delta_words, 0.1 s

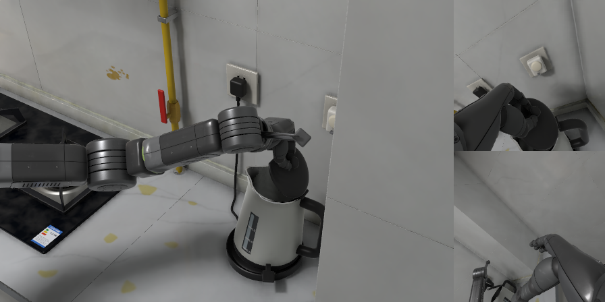R -362 586 429, 66 12 74, 75 -5 -66, 96, tips 15 -12 123, 21 106 124, 4 106 125, -13 107 122, -28 104 102. L 106 756 917, 24 96 13, -36 21 -91, 0, tips 18 -37 122, 16 -60 125, 7 -45 64, -10 -43 56, -22 -41 51. Camera 1047, -1 62 78, 100 2 0

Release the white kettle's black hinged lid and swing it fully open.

R right 1 tipaway 0 L right 13 down 2 near 8 tipaway 4 cw 1 tipleft 6 open 1t497503501i499500500m500501510r500502510l501502508
